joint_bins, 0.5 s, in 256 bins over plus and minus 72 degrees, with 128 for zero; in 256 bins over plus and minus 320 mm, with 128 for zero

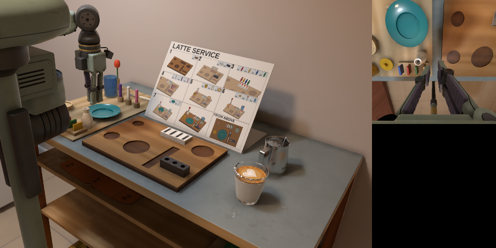R joints -96 104 63 130 61 100 -40, 508 141 133, 0 -1 -100, 0 -100 1, 16. Torso joints 576. Base. Camera -167 -689 546, 74 51 -43, 59 -81 6

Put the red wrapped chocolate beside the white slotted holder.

103 124 141 128 140 121 157 34 128 128 128 128
